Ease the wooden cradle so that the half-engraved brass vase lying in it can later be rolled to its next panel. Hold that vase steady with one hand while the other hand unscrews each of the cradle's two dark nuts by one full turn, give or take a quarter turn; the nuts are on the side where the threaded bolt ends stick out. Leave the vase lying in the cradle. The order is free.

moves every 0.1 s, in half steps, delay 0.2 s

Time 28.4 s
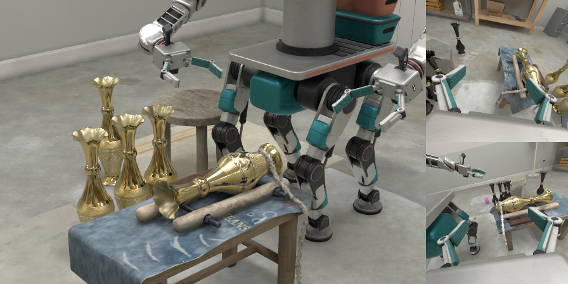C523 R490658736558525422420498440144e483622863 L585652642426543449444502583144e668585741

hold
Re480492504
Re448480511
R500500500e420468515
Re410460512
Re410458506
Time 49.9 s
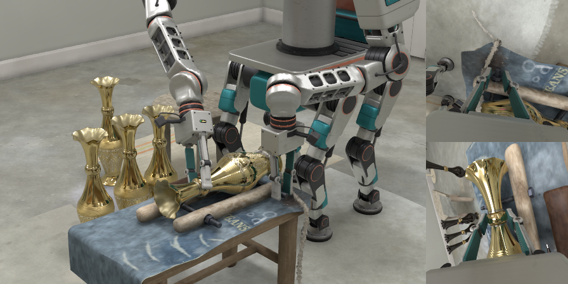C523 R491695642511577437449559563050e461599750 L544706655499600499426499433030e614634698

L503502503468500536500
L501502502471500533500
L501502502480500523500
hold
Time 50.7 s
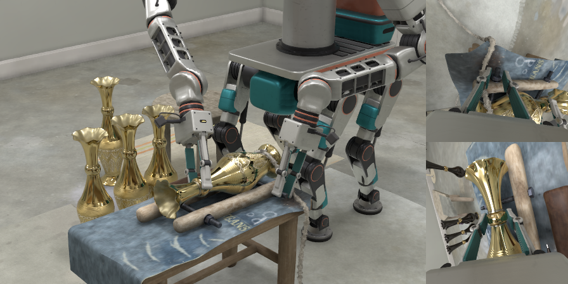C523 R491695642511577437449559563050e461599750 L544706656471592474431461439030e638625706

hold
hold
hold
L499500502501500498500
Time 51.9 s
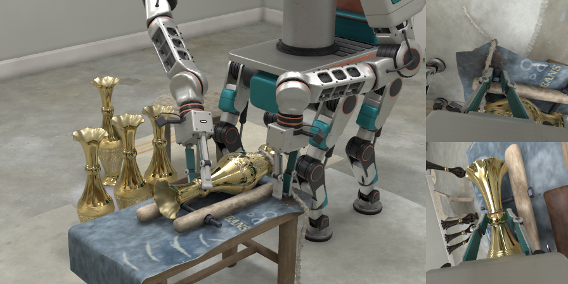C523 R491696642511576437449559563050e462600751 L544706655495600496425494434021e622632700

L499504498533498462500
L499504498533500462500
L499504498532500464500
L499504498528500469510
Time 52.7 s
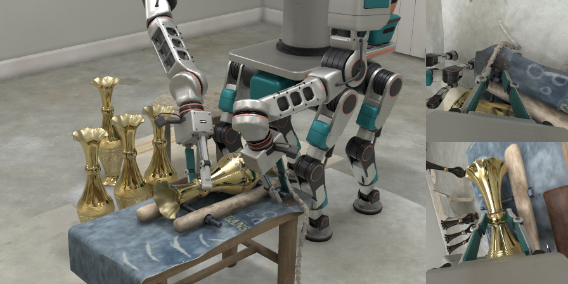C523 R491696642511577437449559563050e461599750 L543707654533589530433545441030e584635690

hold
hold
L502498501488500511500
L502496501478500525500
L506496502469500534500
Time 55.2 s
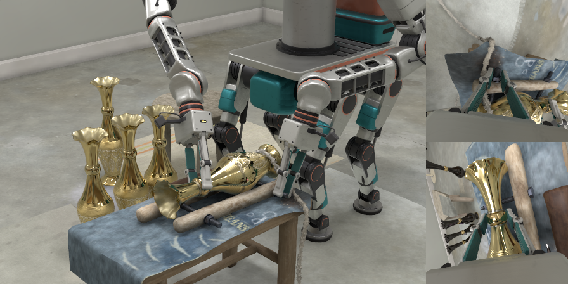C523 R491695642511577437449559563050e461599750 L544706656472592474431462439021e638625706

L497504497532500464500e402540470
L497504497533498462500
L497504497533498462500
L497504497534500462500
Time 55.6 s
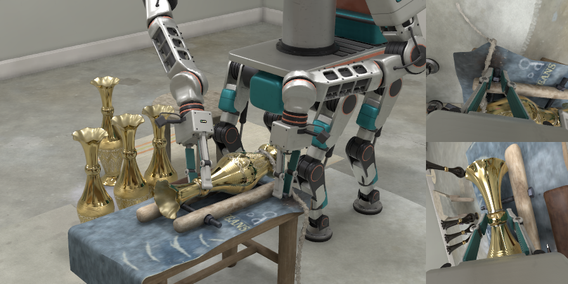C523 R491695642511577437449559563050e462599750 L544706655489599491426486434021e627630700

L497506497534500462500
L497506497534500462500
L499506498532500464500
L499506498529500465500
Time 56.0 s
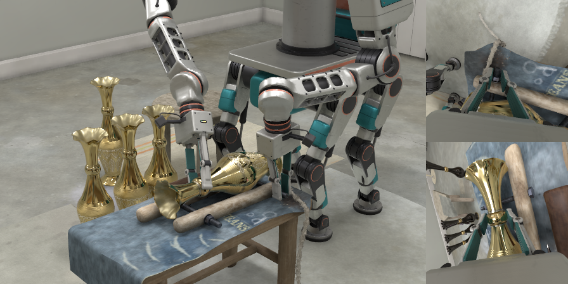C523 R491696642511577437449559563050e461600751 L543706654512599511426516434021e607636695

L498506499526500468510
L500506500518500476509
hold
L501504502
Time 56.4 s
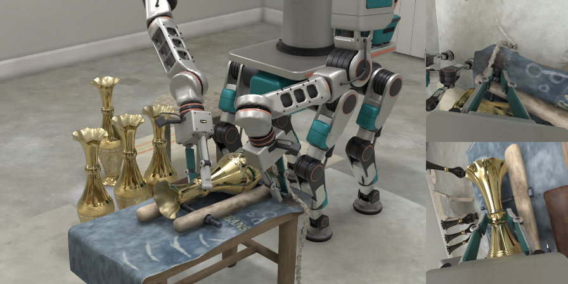C523 R491696642511577437449559563050e461600750 L542706654531591528432542440021e588636690

L500500500497500503500
L502498501488500513500
L502496501478500525500
L504496501471500533500
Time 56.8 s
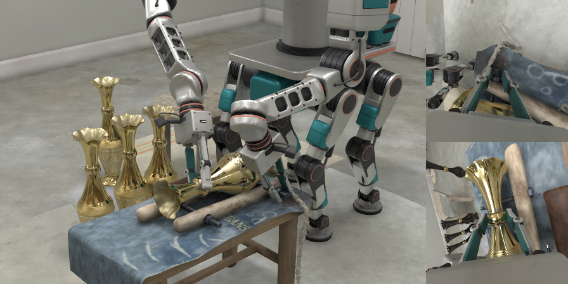C523 R491695642511577437449559563050e461599750 L543707654533589530433545440030e583635689

L504498501468500536500
L505500504467500538500
L505500506467500538500
L505500506467500538500
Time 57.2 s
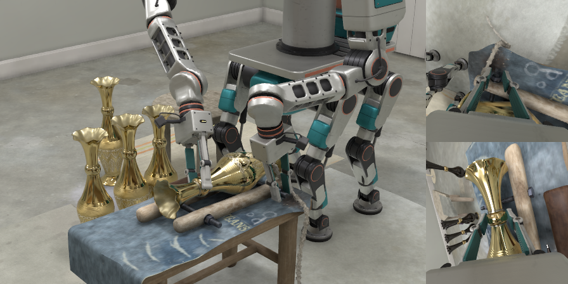C523 R491695642511577437449559563050e461599750 L543706654516598513427521435030e599636693

L503500503467500538500
L503502503467500538500e606468537
L503502503467500538500
L503504505468500536500
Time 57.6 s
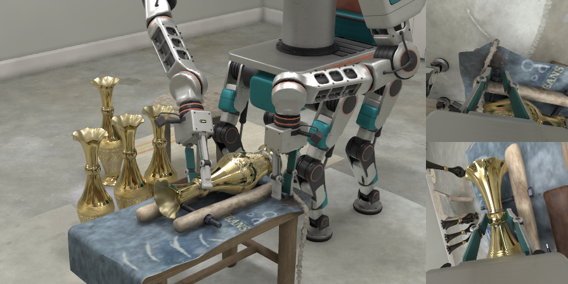C523 R491695642511577437449559563050e461599750 L544706655494600494426491434030e620633698

L503502503471500533500
L501502502480500523500
hold
hold
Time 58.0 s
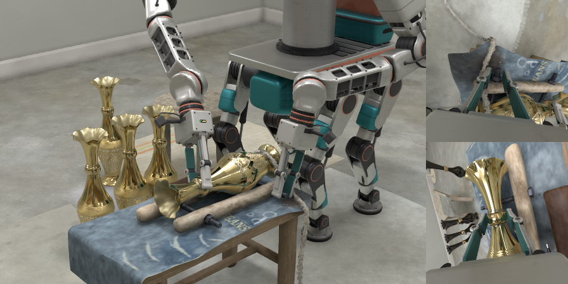C523 R491695642511577437449559563050e461599750 L544706656474594476430465438030e635627704

L500502500500500500480
hold
hold
hold
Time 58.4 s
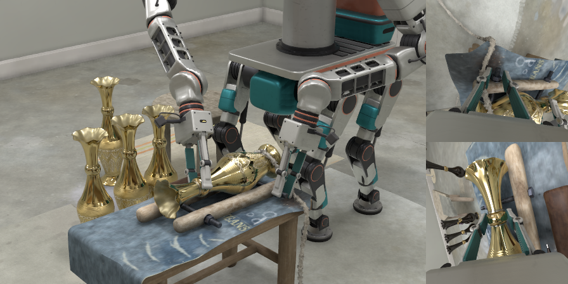C523 R491695642511577437449559563050e461599750 L544706656471592474431461439030e639625705

L502502501
hold
L502500501502500499500
L500500500510498488500
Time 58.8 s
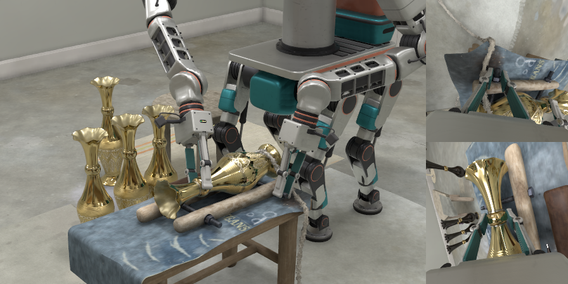C523 R491695642511577437449559563050e461599750 L544706656471592474431461439021e638626705

L499500498522498475500
L499500498531498466500
L499500498534500464500
L499502498529500467500
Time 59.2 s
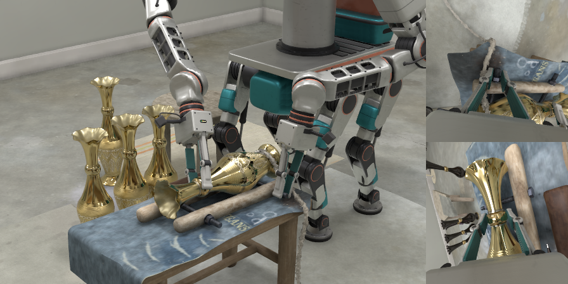C523 R491695642511577437449559563050e461599750 L544706655479596481428472436021e635627703

L499502498523500472510
L498500499516500482509
L500502500
hold
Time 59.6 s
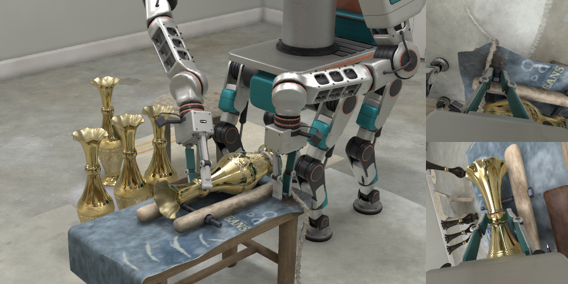C523 R491696642511577437449559563050e462600751 L543706655498600498425497433021e620633697

hold
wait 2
L499474498498500499504
L494450494e489504509
L472438477e463508497
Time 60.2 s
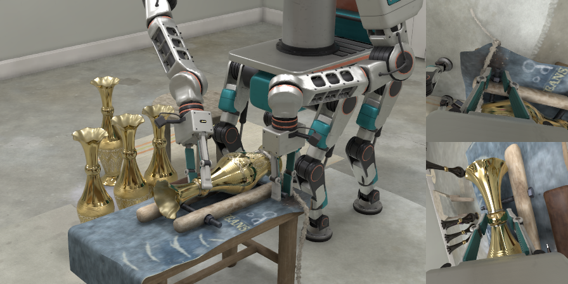C523 R491695642511577437449559563050e461599750 L544706655500600500425500433030e617634696

L446448458e434512478
L421468436e410510454
L409486428e399504440
L404498425e396496435
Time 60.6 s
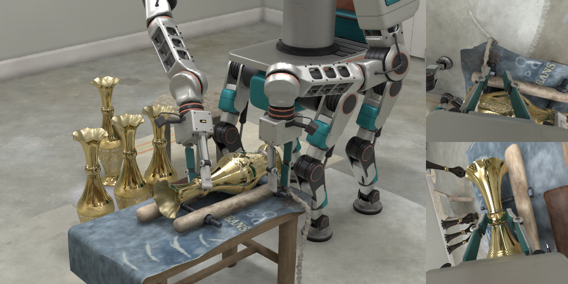C523 R491695642511577437449559562050e461599750 L540698652500600499425500433034e612635696

L403502422
L403502422
L403500422
L403500422499500502500
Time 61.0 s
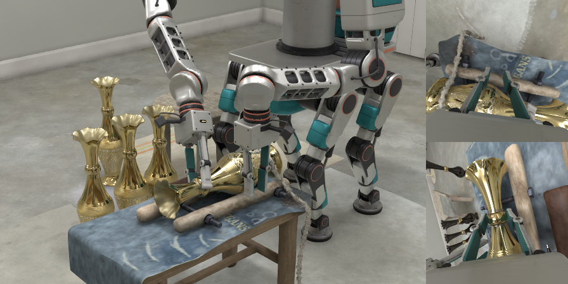C523 R491695642511577437449559563050e461599750 L524696639501600500425501433034e594635685

L406500423
L419500436
L437500452
L465500472
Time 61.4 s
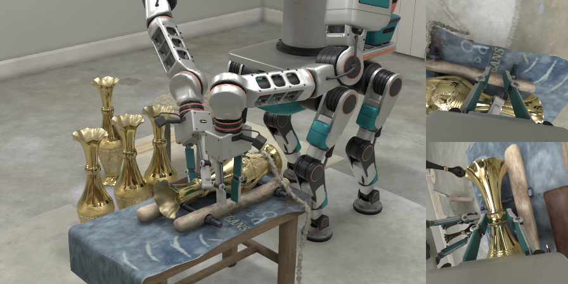C523 R491695642511577437449559563050e461599750 L507697626501600501425501433034e576629672

hold
L497500497
hold
hold
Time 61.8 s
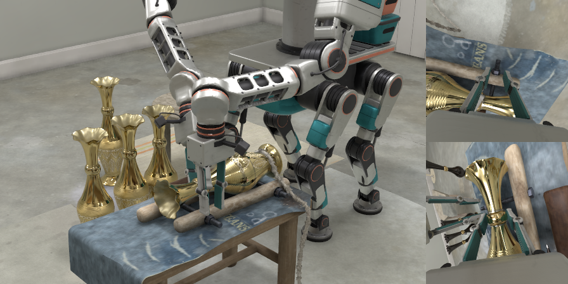C523 R491695642511577437449559563050e461599750 L498697619501600500425501433034e567624667

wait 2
L500502500500500500497
L502514501
L502526499
L504538499
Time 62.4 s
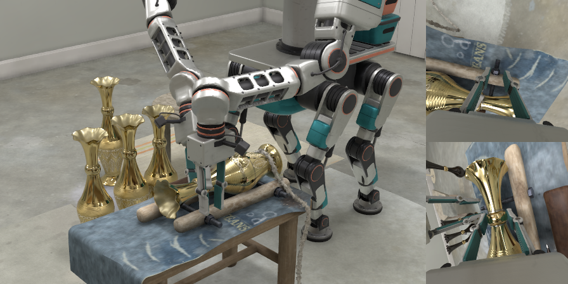C523 R491695642511577437449559563050e461599750 L498697619500600500425500433034e568624667

L502540499
L502536501
L502528501
L500516500
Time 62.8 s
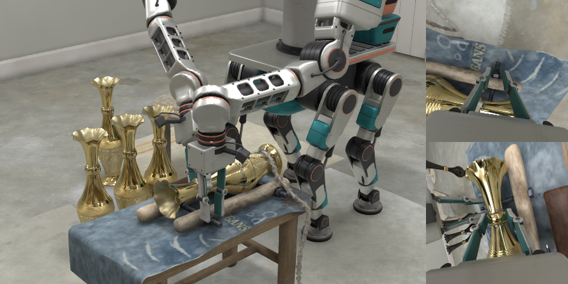C523 R491695642511577437449559563050e461599750 L499702619500600500425500433031e567624666

hold
hold
L500500500499500502479
hold
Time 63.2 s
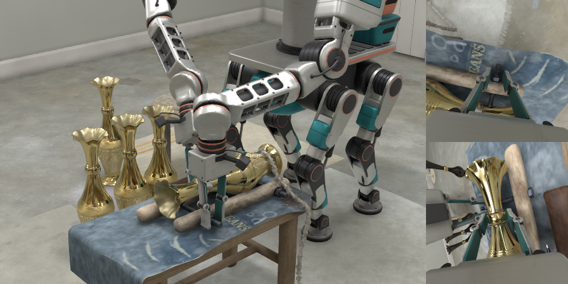C523 R491695642511577437449559563050e461599750 L499706619500600500425500433031e567623666

hold
hold
L500500500501500498500
L499502498510500488500
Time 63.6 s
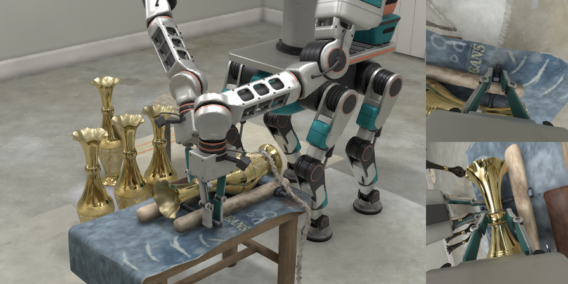C523 R491695642511577437449559563050e461599750 L499706619500600500425500433021e568624666

L497502497520500477500
L497502497525500472500
L497502497522500475500
L499502498513500483510
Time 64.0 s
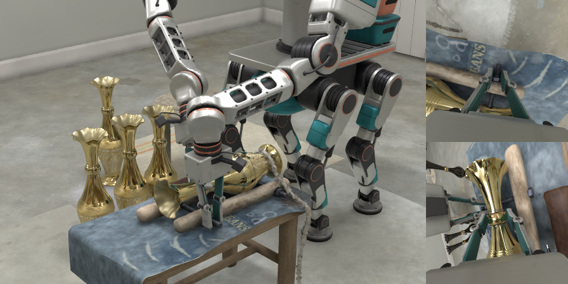C523 R491695642511577437449559563050e461599750 L499706619508599507426511434021e562620664

L501502498507500490509
hold
hold
hold
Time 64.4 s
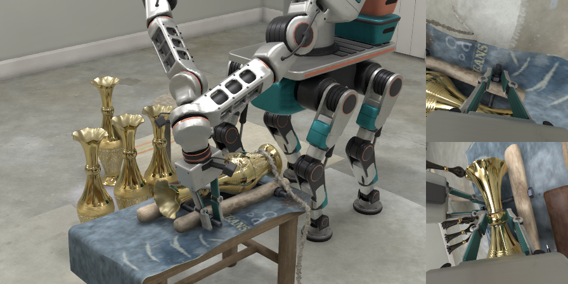C523 R491696642511577437449559563050e461599750 L499706619518597516428524435030e546606657

L498498499
hold
hold
L500500500
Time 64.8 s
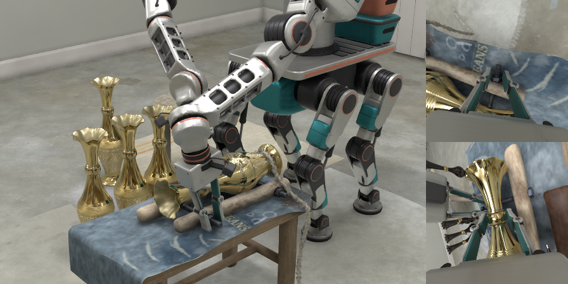C523 R491695642511577437449559563050e461599750 L499706619518597516428524435030e545605657

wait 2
L498500499494500506500
L499500502488500513500
L503500503484500518500
L503498503483500522500
L503496503477500527500
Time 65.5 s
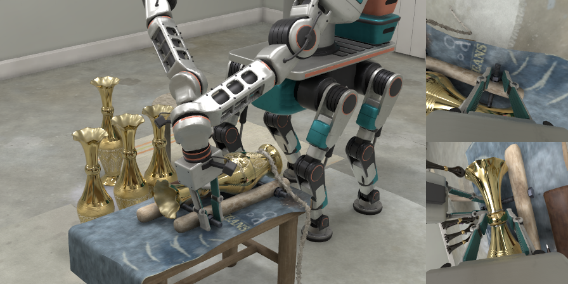C523 R491695642511577437449559563050e461599750 L498706619515598513427520435030e550610659

L505498504472500531500
L505500506469500534500
L505502504468500536500
L505502504467500538500
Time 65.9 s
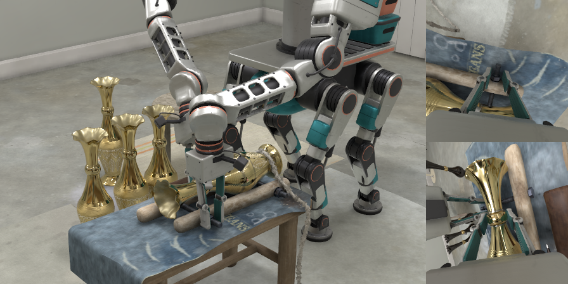C523 R491695642511577437449559563050e461599750 L499706619501600500426501433030e567623666

L505502506467500538500
L505502506466500538500
L503502505466500538500
L503504505468500536500
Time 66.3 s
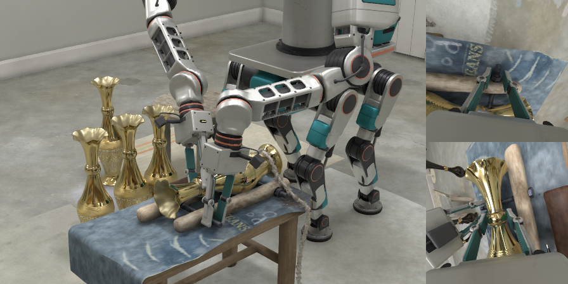C523 R491695642511577437449559563050e461599750 L500706620479596481429472436030e586631673

L501502502472500531500
L501502502481502521500
hold
hold
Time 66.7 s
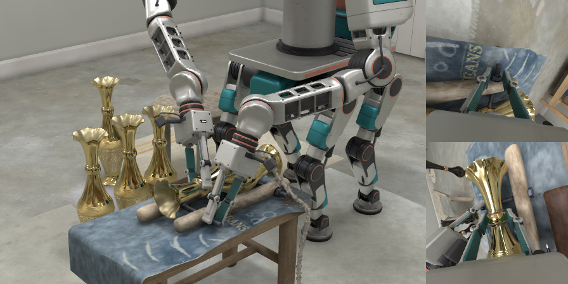C523 R491695642511577437449559563050e461599750 L500706620460584464437446444030e601633679

L499504498500500500480
hold
L499504498
hold
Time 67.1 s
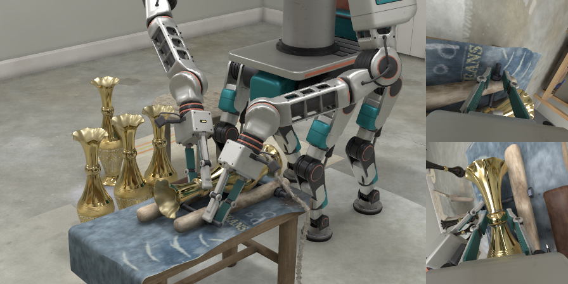C523 R491695642511577437449559563050e461599750 L500706621456581461440441447029e604633681

L501502498503500497500
L499504498512498487500
L497504495522498475500
L495502494531500466500
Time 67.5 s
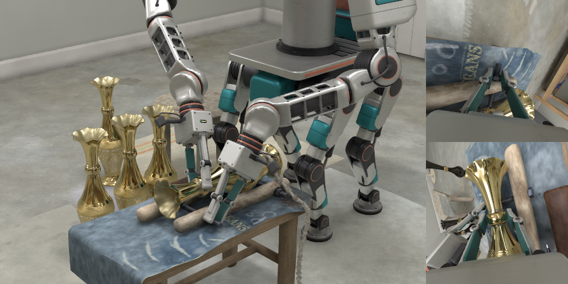C523 R491695642511577437449559563050e461599750 L500706621456581461439441446021e603633681

L495504494533500462500
L497504495533500462500
L497504495533498462500
L497504495533498462500
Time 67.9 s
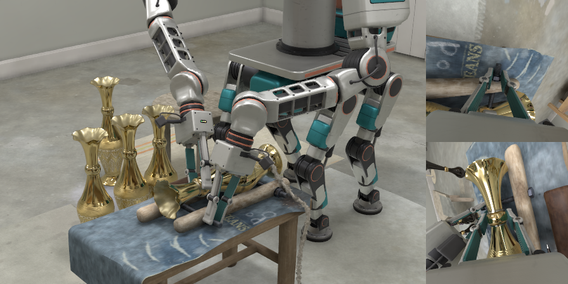C523 R491695642511577437449559563050e462600750 L500706620471592475431461439021e593631674

L497506495533498462500
L497506495533500462500
L497506495530500463500
L497506495526500468500
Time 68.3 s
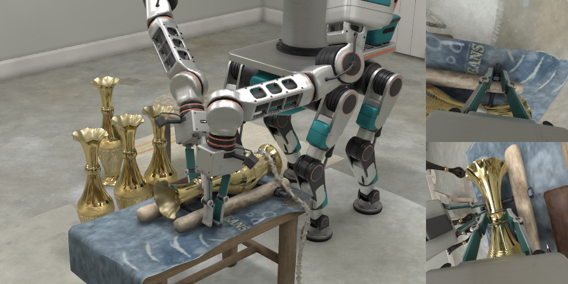C523 R491695642511577436449559563050e462600750 L499705620492599494426490434021e575626668

L497508495521500473500
L499506496517500478510
L501506498509500486509
hold
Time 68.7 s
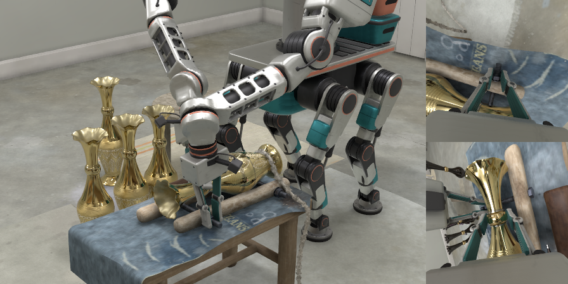C523 R491695642511577437449559563050e462599750 L498705619512599512426516435021e554614660

hold
hold
L500500500494500506500
L502498501490500514500
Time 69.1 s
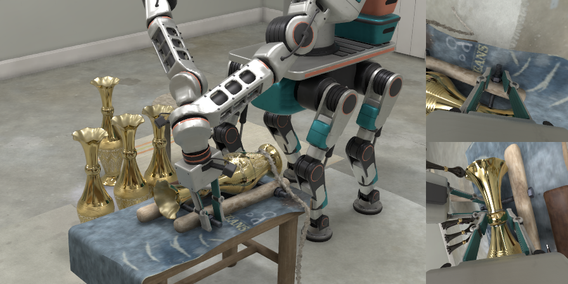C523 R491695642511577437449559563050e461599750 L498706619518597516427524435030e546606657

L506498502484500518500
L503498503481500521500
L505500504475500526500
L505502506471500533500
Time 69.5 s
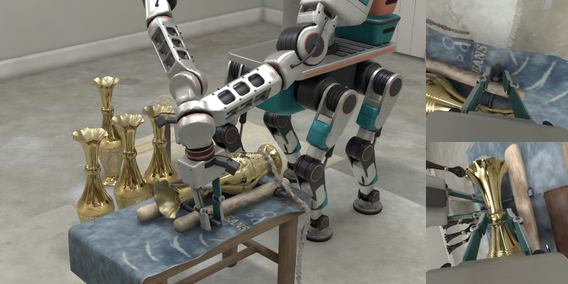C523 R491695642511577437449559562050e461599750 L498706619512599510426516434030e555614660

L505502504468500536500
L505502506467500538500e616550550
L503502505467500538500
L505502506467500538500
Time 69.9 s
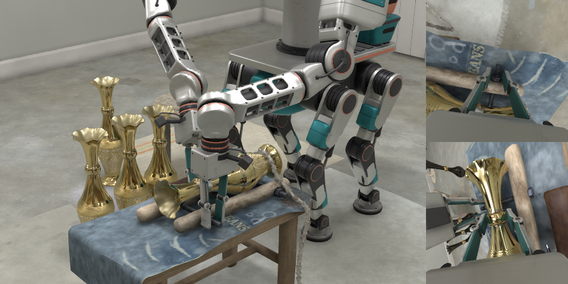C523 R491695642511577437449559562050e461599750 L499706619494600494426492434030e573626667

L505502504467500538500
L505504504468500536500
L503504503469500534500
L501504504474500530500
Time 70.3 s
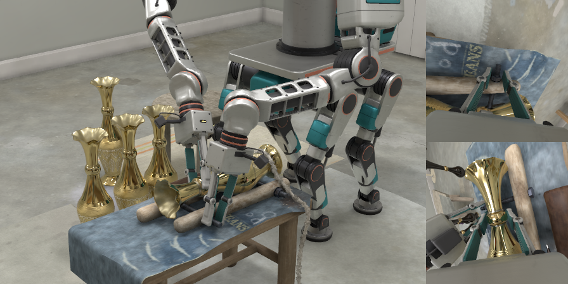C523 R491695642511577437449559562050e461599750 L500706620473593475431463438030e592631675

L501504504483500520500
hold
hold
L500506500500500500480
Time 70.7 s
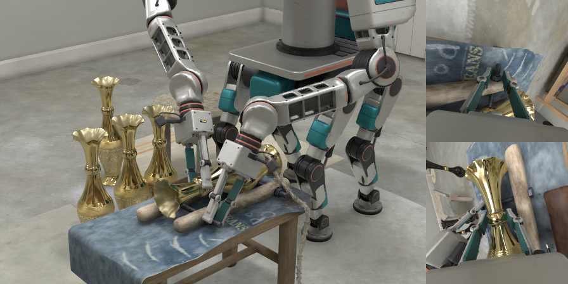C523 R491695642511577437449559562050e461599750 L501706621457582462439442445030e603633680

hold
hold
L501504498
L501504498504500495500
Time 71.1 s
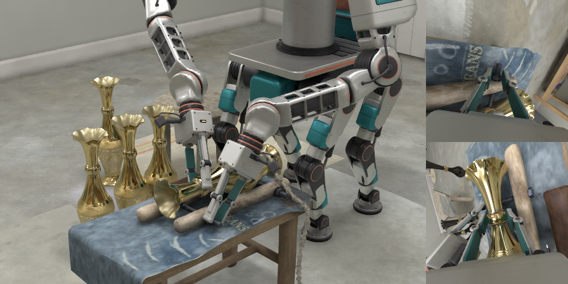C523 R491695642511577437449559563050e461599750 L500706621456581461440441446023e604633681

L499504498513500483500
L497504495525500472500
L495504494532500464500
L497504495533500462500
